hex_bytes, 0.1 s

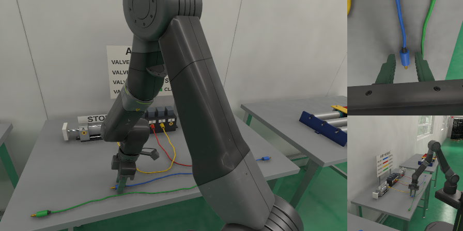R -147 552 495, -25 97 -7, 29 0 -96, 32. Base. Camera 1423, 4 47 88, 100 -7 0

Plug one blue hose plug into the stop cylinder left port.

80780380B800800800B46800800800
